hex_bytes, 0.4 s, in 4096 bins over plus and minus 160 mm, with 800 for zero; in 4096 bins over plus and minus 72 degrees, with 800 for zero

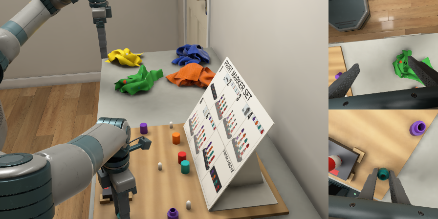R -137 718 687, 0 100 0, 46 0 -89, 29. L -255 502 1346, 0 100 0, -16 0 99, 128. Camera 746, -2 50 86, 100 4 0

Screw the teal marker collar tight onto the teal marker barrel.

8067DE61880580669CFFF800800800800800800000
